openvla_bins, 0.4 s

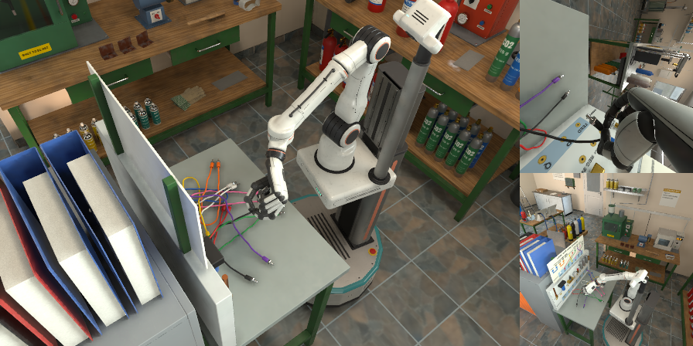R -32 131 1374, -74 67 5, 63 72 -28, 0, tips 26 57 155, 29 77 156, 10 64 89, -14 61 79, -31 59 72. Base. Camera 1409, 1 -64 -77

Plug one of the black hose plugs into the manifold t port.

129 115 111 139 73 137 0 128 128 128 128 128 128 128 128 128 128 128 128 128 128 128 128 128 128
